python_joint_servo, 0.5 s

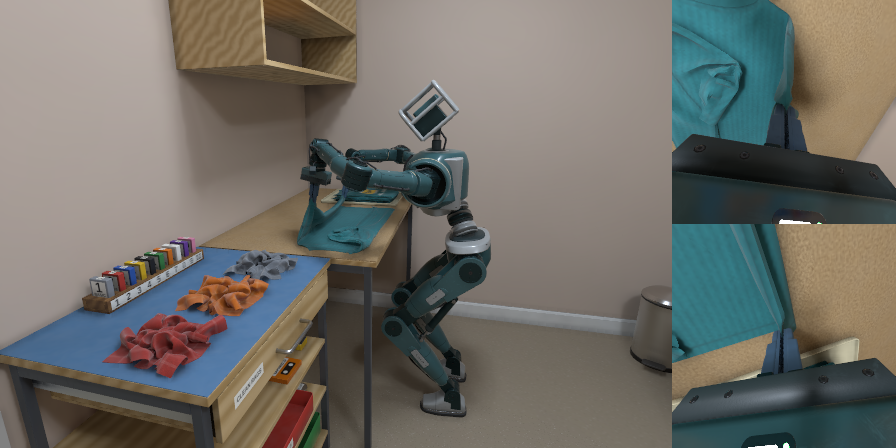R joints 97 57 -92 105 -95 85 -41, 497 -268 871, 23 -1 -97, 97 -1 23, 2. L joints 107 52 -88 102 95 -96 -46, 481 243 957, 18 0 -98, 98 -11 18, 2. Torso joints 255. Base. Camera -74 1737 1303, 28 -92 -27, -96 -29 -2
right.servo_j([1.699, 0.991, -1.598, 1.833, -1.660, 1.481, -0.712])
right.gripper.move(0.002)
left.servo_j([1.865, 0.906, -1.533, 1.782, 1.663, -1.678, -0.797])
left.gripper.move(0.002)
torso.move(0.255)
base.move(0.000, 0.000, 0.000)

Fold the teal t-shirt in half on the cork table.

right.servo_j([1.668, 1.115, -1.607, 2.061, -1.802, 1.397, -0.591])
right.gripper.move(0.001)
left.servo_j([1.818, 1.059, -1.508, 2.093, 1.660, -1.659, -0.982])
left.gripper.move(0.000)
